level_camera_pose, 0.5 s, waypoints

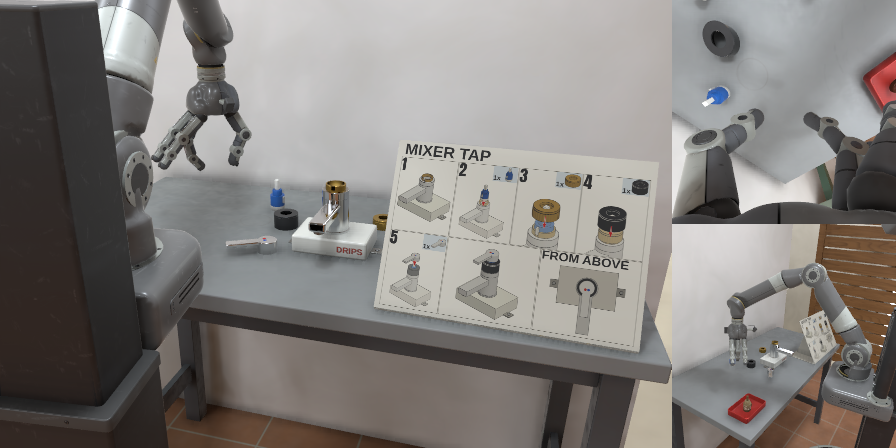R -265 375 1307, 0 100 0, -87 0 -49, 54, tips 0 -40 176, 30 124 157, 0 38 178, -30 125 157. Camera 528, 0 38 93, 100 -1 0
R434594577500600500413500451054t500500500i500500500m500500500r500500500

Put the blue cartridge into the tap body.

R461598595500600500414500448054
